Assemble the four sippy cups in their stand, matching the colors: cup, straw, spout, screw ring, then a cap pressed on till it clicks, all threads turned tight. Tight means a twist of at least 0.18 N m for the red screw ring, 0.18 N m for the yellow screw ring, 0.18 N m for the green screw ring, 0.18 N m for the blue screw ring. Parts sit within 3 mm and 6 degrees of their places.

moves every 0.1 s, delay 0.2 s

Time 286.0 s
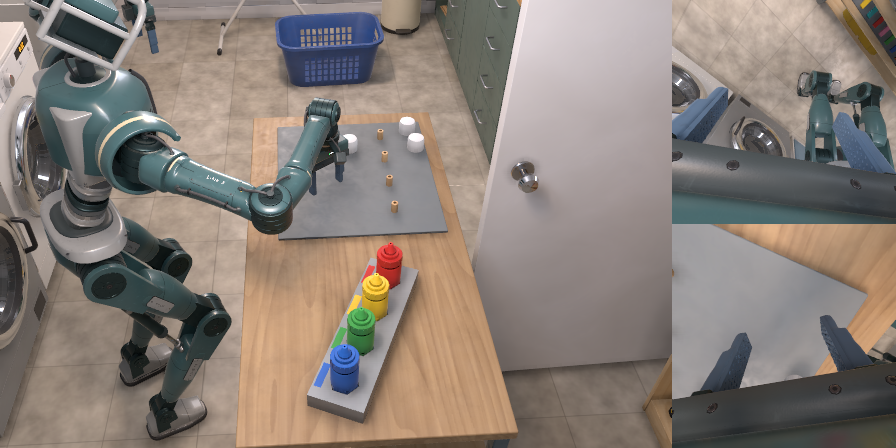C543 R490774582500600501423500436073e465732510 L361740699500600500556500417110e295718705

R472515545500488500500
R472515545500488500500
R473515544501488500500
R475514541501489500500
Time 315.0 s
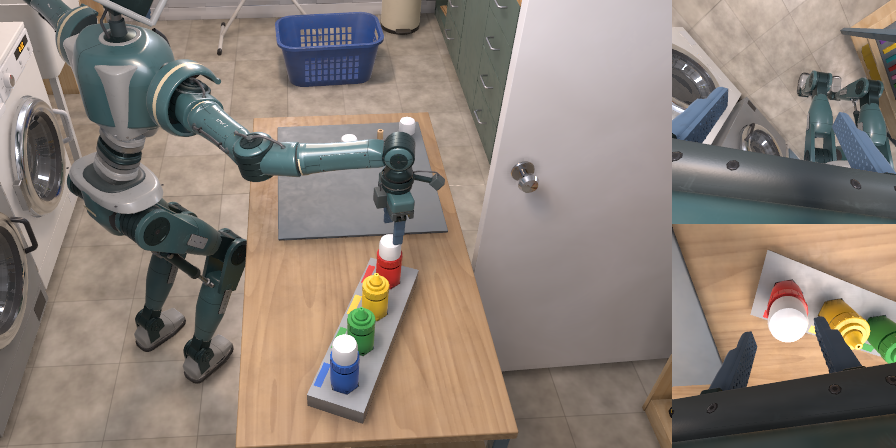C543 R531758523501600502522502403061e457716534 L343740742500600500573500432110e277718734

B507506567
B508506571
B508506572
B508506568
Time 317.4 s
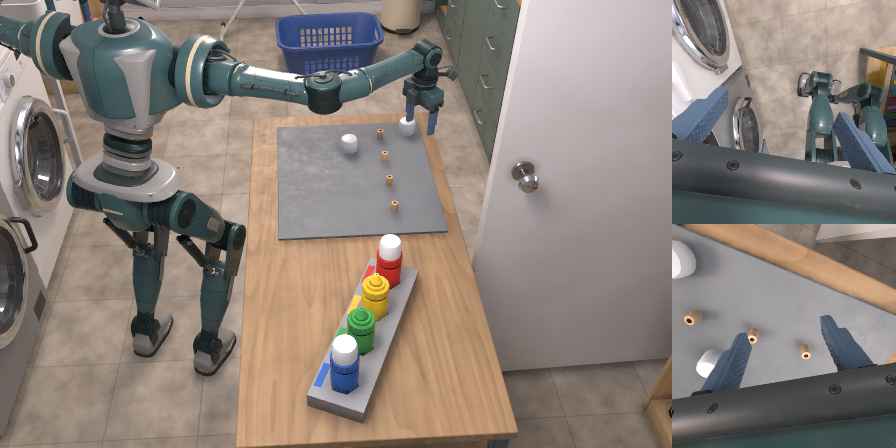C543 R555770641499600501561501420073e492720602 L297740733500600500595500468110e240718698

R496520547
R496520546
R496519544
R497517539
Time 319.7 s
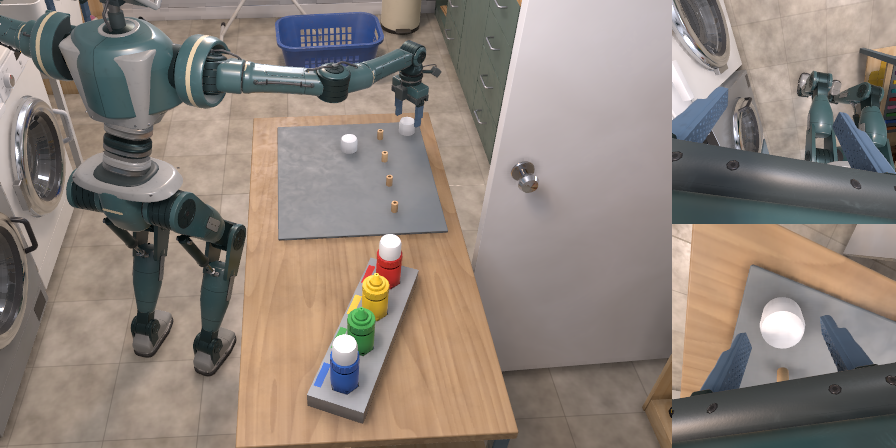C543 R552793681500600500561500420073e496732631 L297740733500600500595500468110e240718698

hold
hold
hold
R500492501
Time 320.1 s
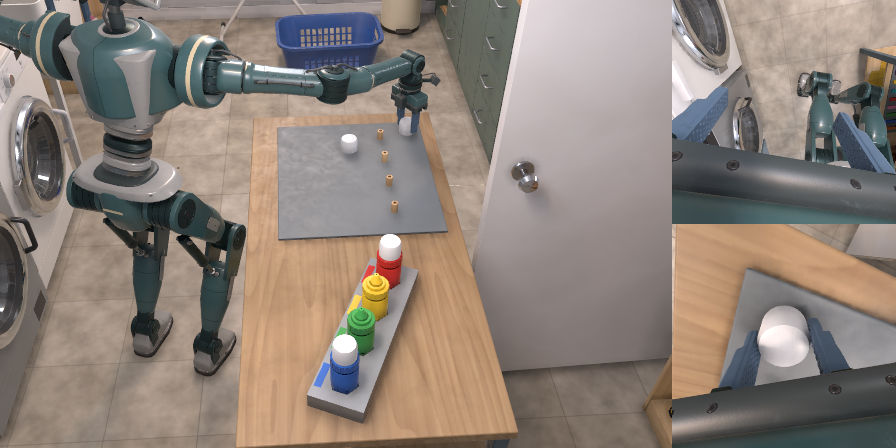C543 R552799681500600500561500420048e496734632 L296740733500600500595500468110e240718698

R500482501500500500495
R500470500
R501461500
R501454500
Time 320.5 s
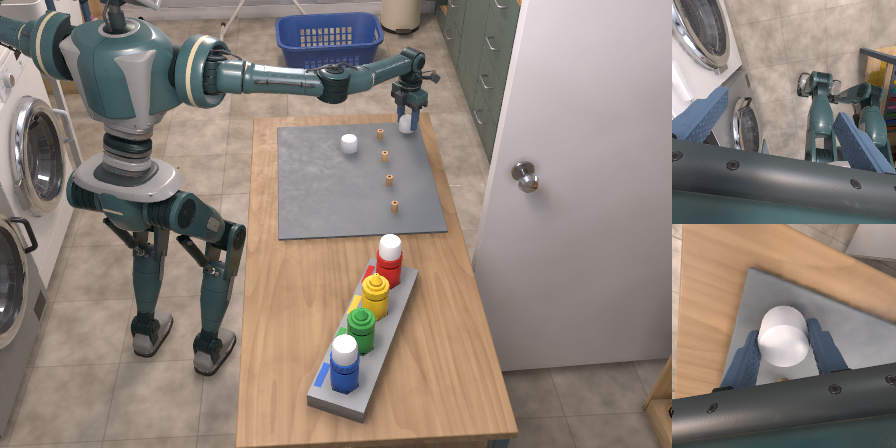C543 R552796682500600500561500421047e496732632 L297740733500600500595500468110e240718698

R500450500
R500448500
R500450501
R500457501
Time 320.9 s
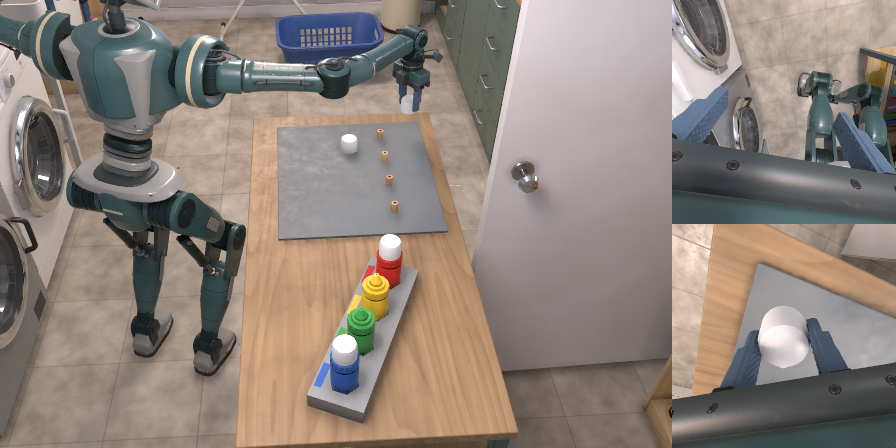C543 R552777681500600500561500421047e496727631 L297740733500600500595500468110e240718698

R500466501
R500476500
R500485500
R500493500
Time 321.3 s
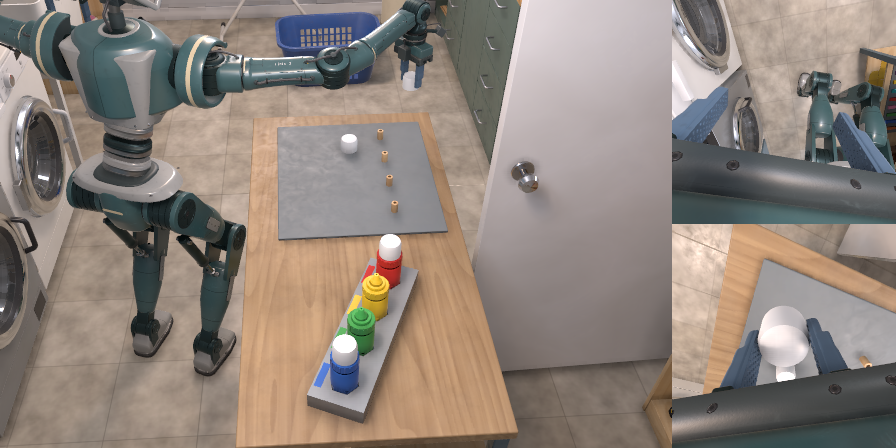C543 R552759681500600500561500421047e496722634 L297740733500600500595500468110e240718698

R500498500500501500500
R500500500
hold
B500500499
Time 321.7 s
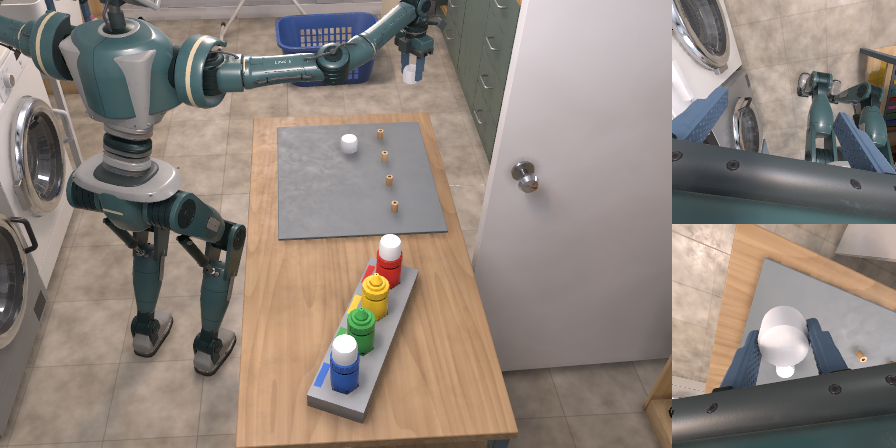C543 R552755681500600500561500421047e496720635 L297740733500600500595500468110e240718698

B499499493
B496497482
B493494469
B490492456
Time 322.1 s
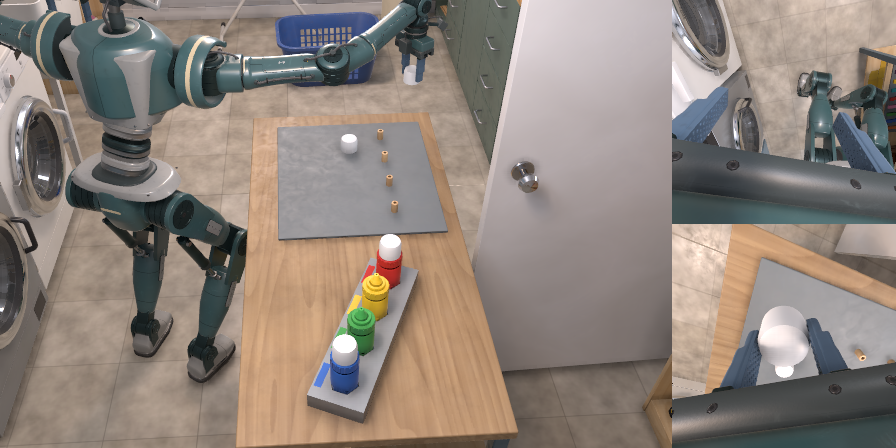C543 R553755679500600500560500420047e496720634 L298740733500600500594500467110e240718698

B488490445
B486489436
B484488429
B483487425
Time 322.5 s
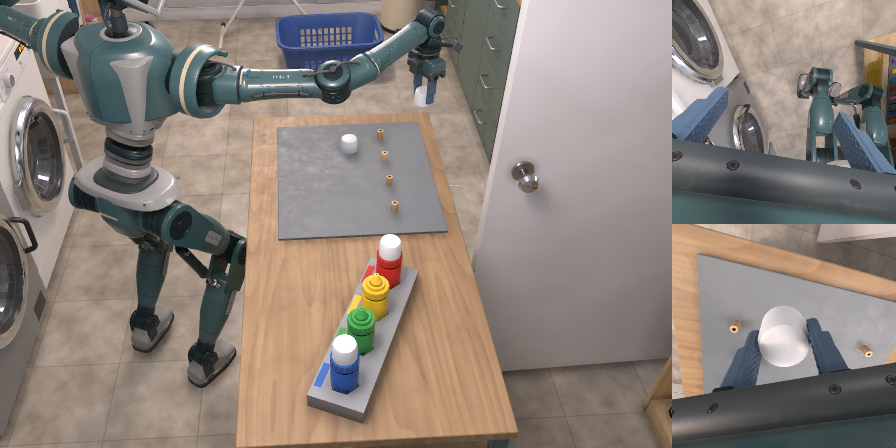C543 R559755646500600500548500412047e497720613 L314740736500600500589500454110e250718708

B483487422
B483487422
B483487425
B484488430
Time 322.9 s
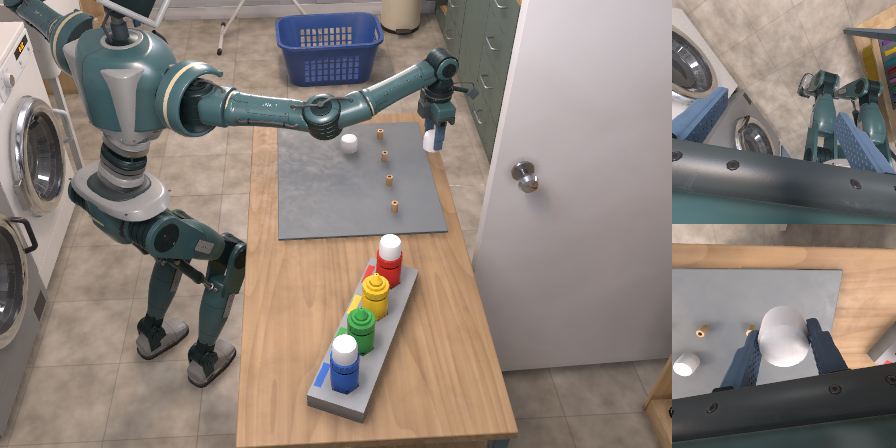C543 R559755593500600500527500404047e491720576 L340740735500600500577500436110e271718721

B486489437
B489491446
B491493457
B493495469
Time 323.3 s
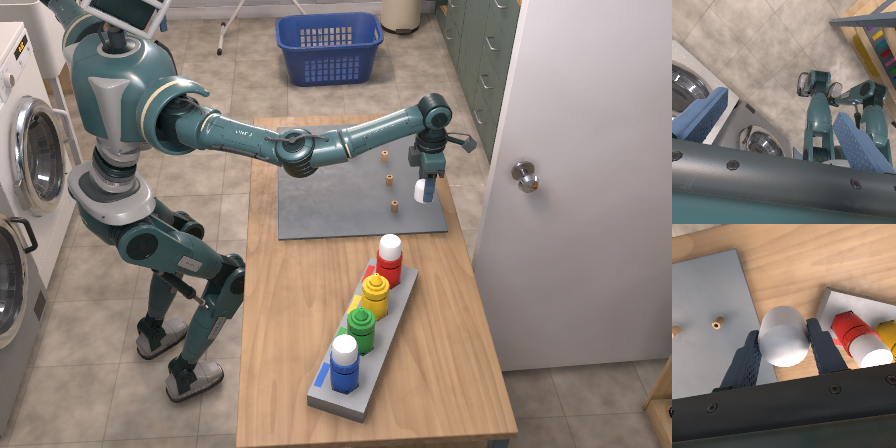C543 R548755547500600500507500400047e478720542 L362740729500600500562500422110e293718730

B496497482
hold
hold
hold
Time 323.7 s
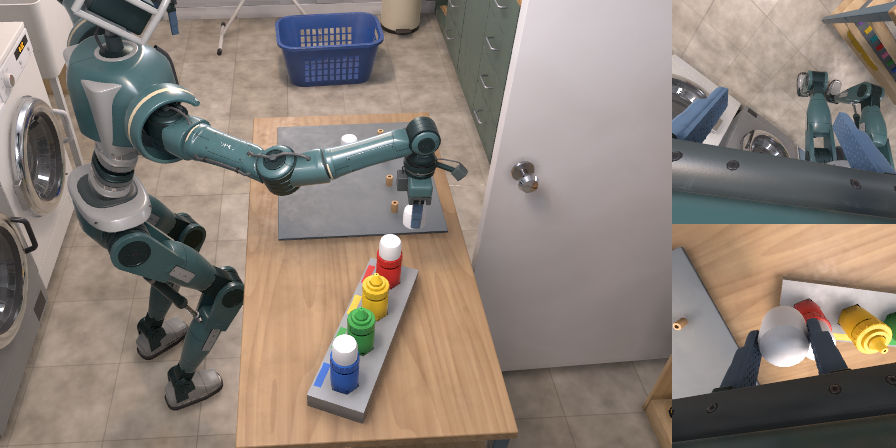C543 R542755529500600500499500400047e469720527 L371740726500600500556500417110e304718733

hold
hold
hold
hold
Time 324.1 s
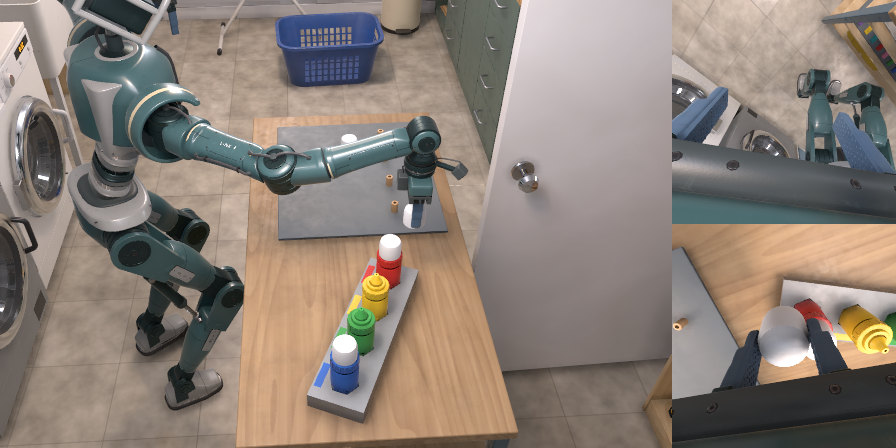C543 R542755530500600500500500400047e470720527 L370740726500600500556500417110e304718733

R496498493
R492497485
R487496476
R483497468
R479498461
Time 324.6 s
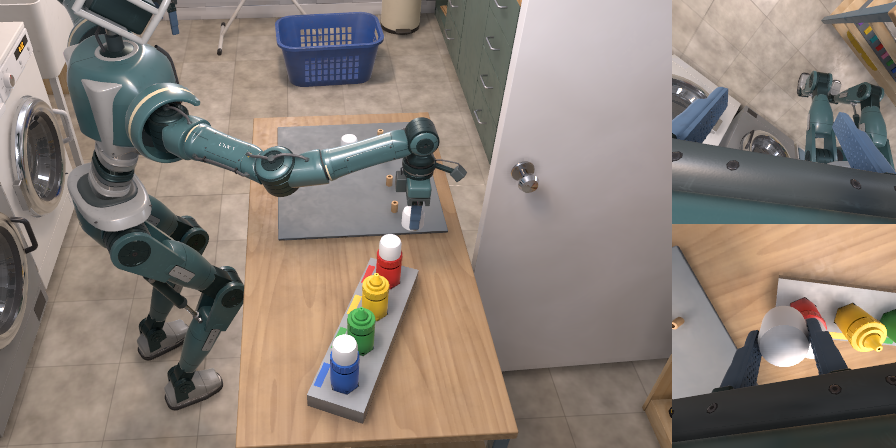C543 R540754527500600500500500400047e468720525 L371740726500600500556500417110e304718733

R477499457
R476500455
R476500455
R476501455
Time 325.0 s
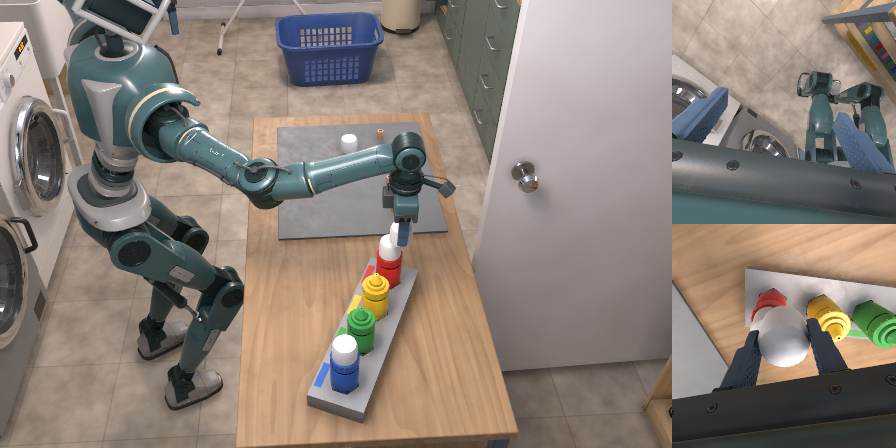C543 R532753511500600500500500400047e460721515 L370740726500600500556500417110e304718733

R476502456
R476503456500500501500
R477504458
R480506464
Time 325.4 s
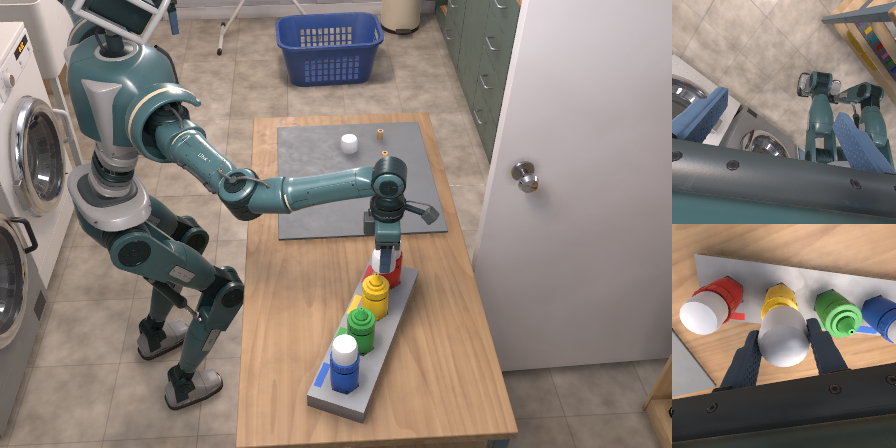C543 R522754492500600500500500400047e451721507 L370740726500600500556500417110e304718733

R484507471
R489507480
R494505487
R497503494
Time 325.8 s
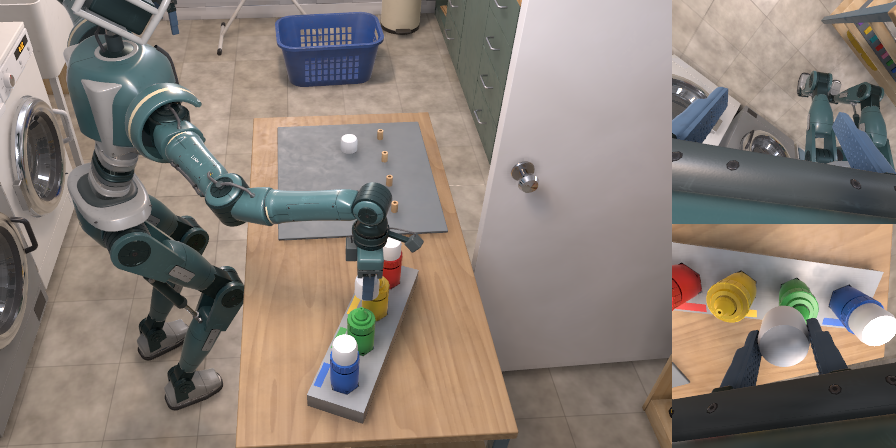C543 R513756477500600500500500400047e446721504 L370740726500600500556500417110e304718733

hold
hold
hold
hold
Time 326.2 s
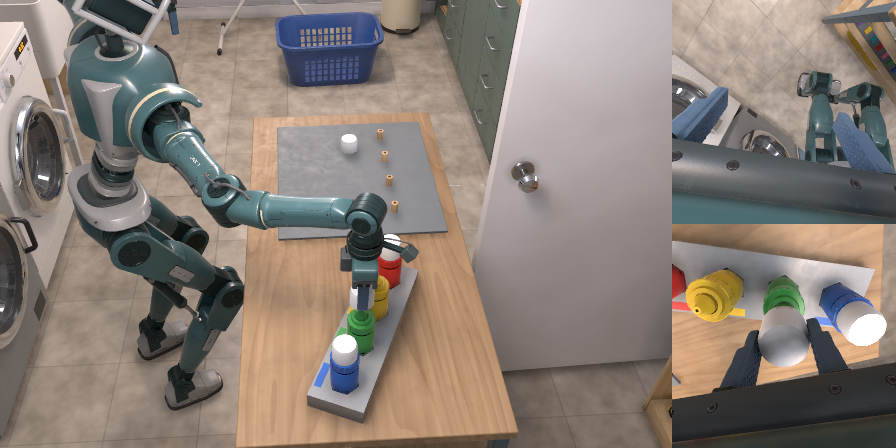C543 R512758473500600500500500400047e445721503 L370740726500600500556500417110e304718733

hold
R501500502
hold
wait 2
R500504498
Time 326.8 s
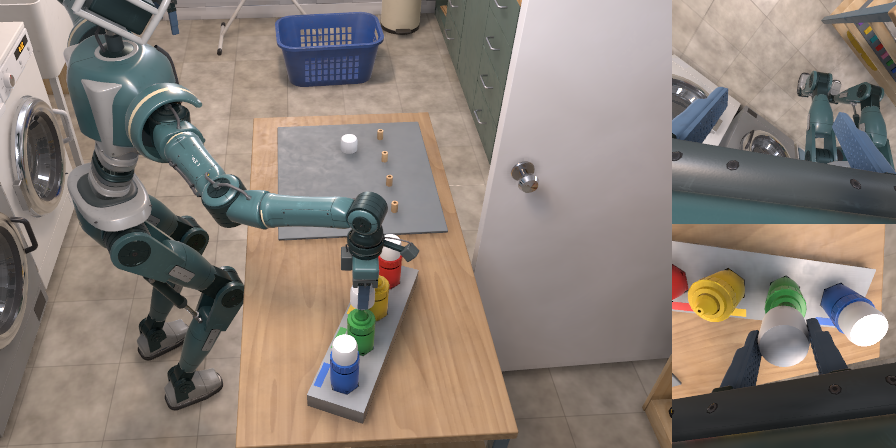C543 R512758474500600500500500400047e445721503 L371740726500600500556500417110e304718733

R500509497501500499500
R500513498
R500515499501500500500
R500517500
R500517500500500500490
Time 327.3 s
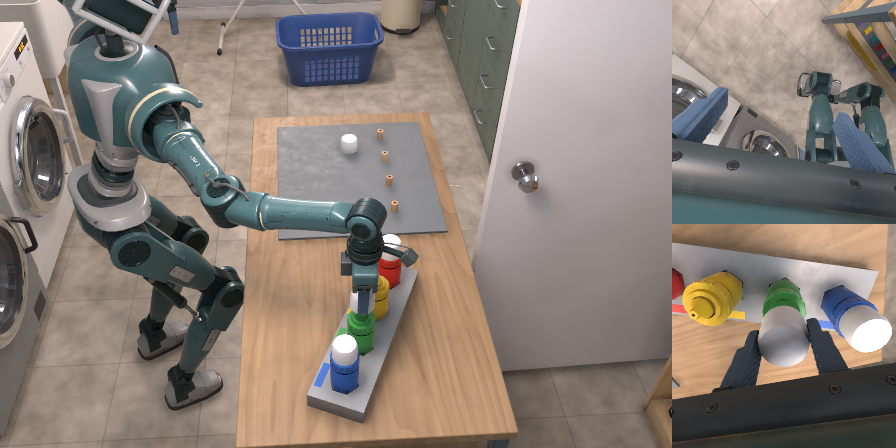C543 R512761473501600501500501400047e444721502 L371740726500600500556500417110e304718733

R500514500
R500509500
R500504500
hold
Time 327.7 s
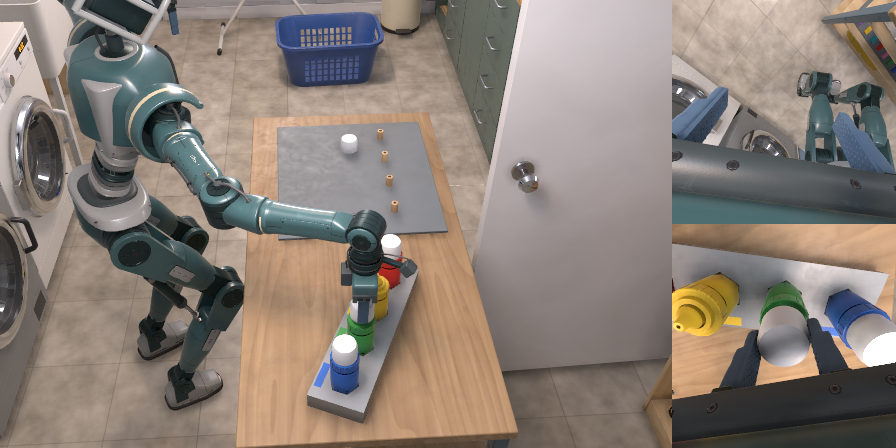C543 R512768473500600501499501400047e443721502 L370740726500600500556500417110e304718733

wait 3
R500500500
R500498500
R500497500
hold
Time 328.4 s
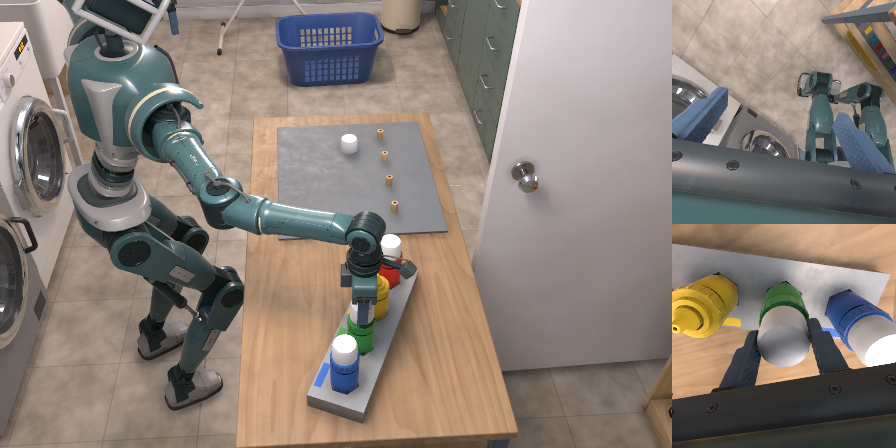C543 R512768473500600501499501400048e443721502 L370740726500600500556500417110e304718733

R500500500
R500502500
R500504500
R500504500
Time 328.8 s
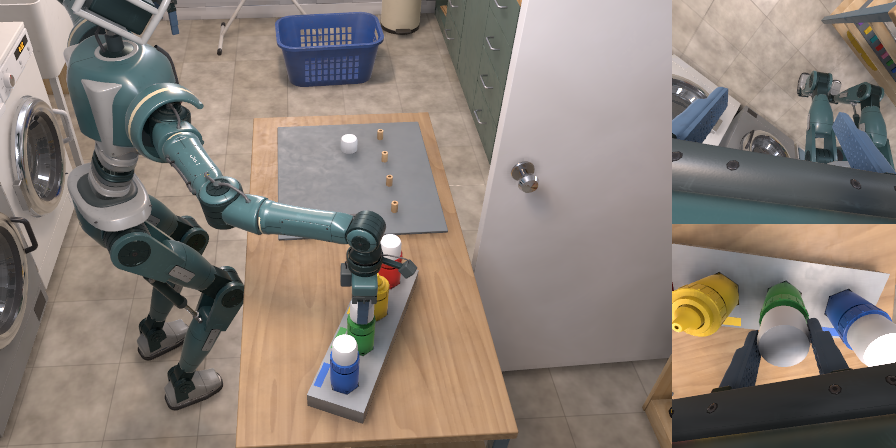C543 R512768473500600501499501400048e443721502 L370740726500600500556500417110e304718733

hold
hold
hold
R500503500
R500506500
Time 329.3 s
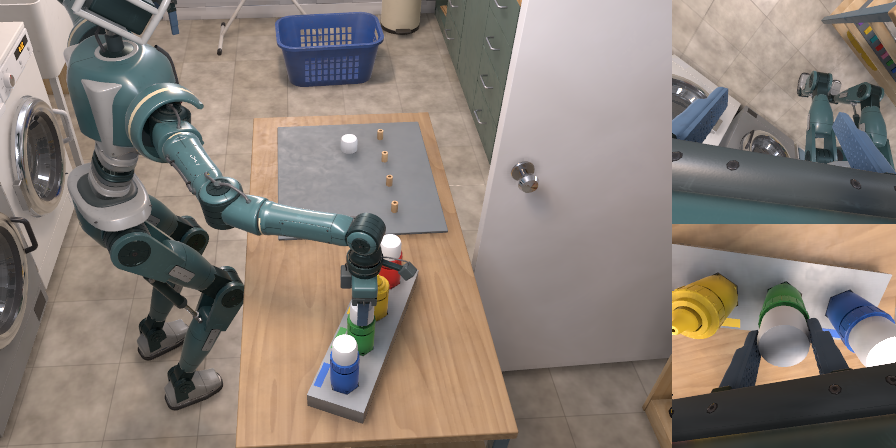C543 R512769473500600501499501400048e443721502 L371740726500600500556500417110e304718733

R499508500
R500511500
R500515499
R500517499
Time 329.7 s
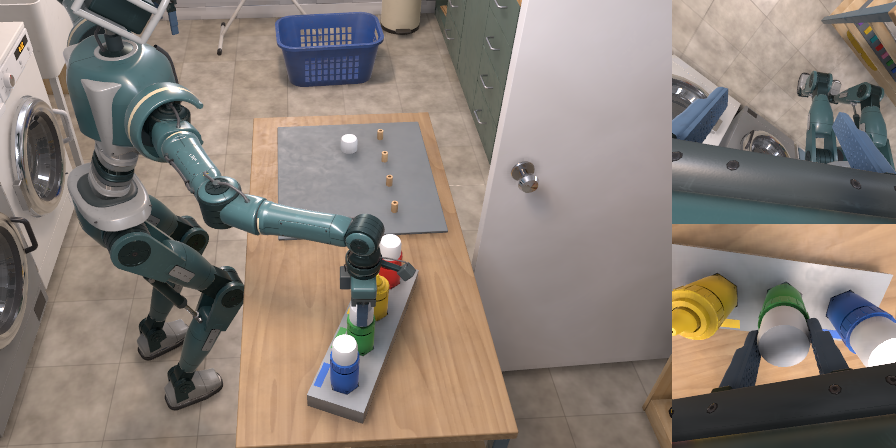C543 R512770473501600501499501400048e442721501 L370740726500600500556500417110e304718733

R501517499
hold
hold
R501507499
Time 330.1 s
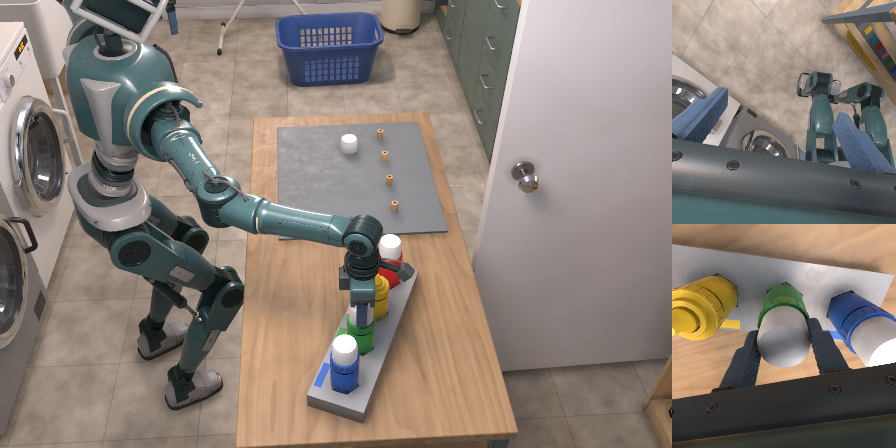C543 R512770473502600501499501400048e442721501 L370741727500600499556499417110e304718733

R501499499
R500497499
R499497500
hold
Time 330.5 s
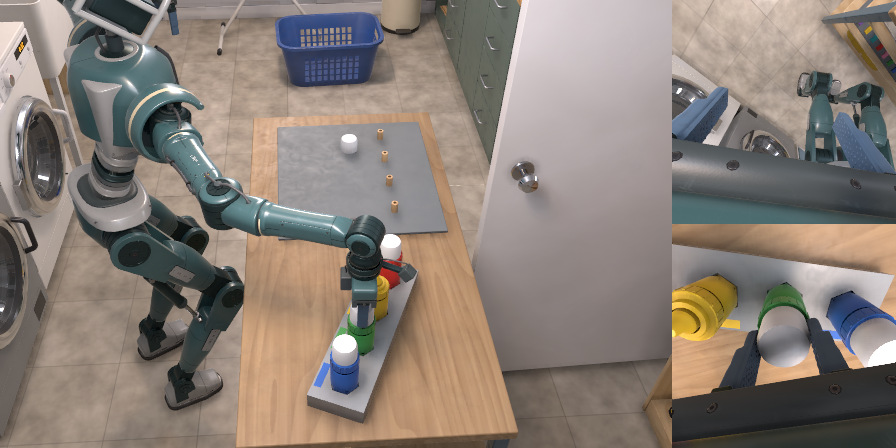C543 R512770473500600502499502400048e442721501 L371740726500600500556500417110e304718733

hold
hold
hold
R500501500
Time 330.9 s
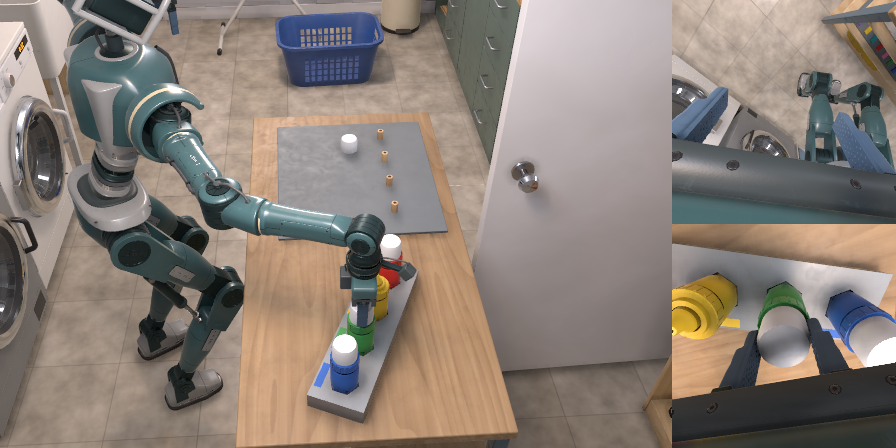C543 R512770473501600501499501400048e442721501 L371740726500600500556500417110e304718733

R500503500500500500513
R500503500
hold
hold
R500499500
